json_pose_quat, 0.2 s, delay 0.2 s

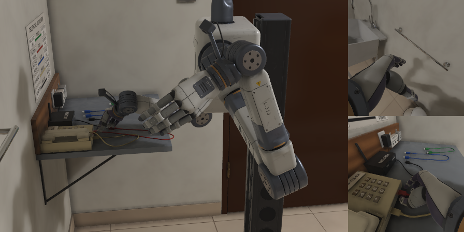R 520 -263 808, 59 6 -80, 9 -100 0, 15, tips 15 26 124, 15 68 126, 6 44 69, -10 40 62, -22 39 56. L 242 502 1167, 72 -39 -57, -43 -90 8, 96, tips 15 12 123, 21 -106 124, 4 -106 125, -13 -107 122, -28 -104 102. Base. Camera 202 1430 1499, 0 -94 -35, -100 0 -2
{"right": {"position": [0.520, -0.263, 0.808], "rotation": [0.014, -0.949, -0.045, -0.313], "gripper": 0.015, "thumb": [0.015, 0.026, 0.124], "index": [0.015, 0.068, 0.126], "middle": [0.006, 0.044, 0.069], "ring": [-0.010, 0.040, 0.062], "little": [-0.022, 0.039, 0.056]}, "left": {"position": [0.242, 0.502, 1.167], "rotation": [0.136, 0.869, -0.179, 0.441], "gripper": 0.096, "thumb": [0.015, 0.012, 0.123], "index": [0.021, -0.106, 0.124], "middle": [0.004, -0.106, 0.125], "ring": [-0.013, -0.107, 0.122], "little": [-0.028, -0.104, 0.102]}, "base": [0.000, 0.000, 0.000]}

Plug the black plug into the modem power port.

{"right": {"position": [0.522, -0.318, 0.837], "rotation": [0.017, -0.945, -0.046, -0.324], "middle": [0.006, 0.043, 0.073], "ring": [-0.010, 0.040, 0.066], "little": [-0.022, 0.040, 0.058]}}
